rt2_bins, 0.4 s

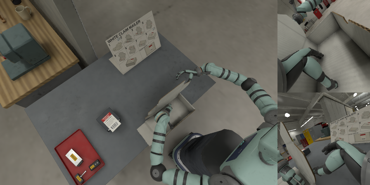R 605 -100 946, -19 93 -32, 96 24 13, 55, tips 13 5 104, 18 73 106, 4 73 105. L 523 91 813, 1 -2 -100, -29 96 -3, 81, tips 13 9 102, 18 -89 104, 3 -90 104. Base. Camera 462 416 1887, 27 -24 -93, -65 -76 0

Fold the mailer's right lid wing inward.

0 102 137 128 128 128 128 80 128 128 128 128 128 128 128 128 128 128 128 128 128 128 128 34 128 128 128 128 128 128 127 128 129 128 128 128
